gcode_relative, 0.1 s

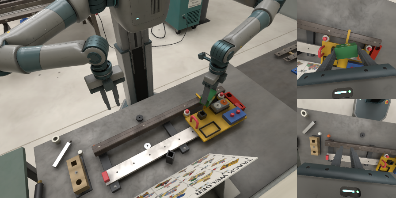R 425 -357 258, 0 0 -100, 5 100 0, 28. L 539 81 148, -1 0 -100, -33 94 0, 80. Base. Camera 926 -448 835, -58 30 -76, 51 86 -5

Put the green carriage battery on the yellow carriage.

T2 G91 G1 X19.6 Y-12.8 Z0.2 A0.0 B0.0 C-3.1 S69.5
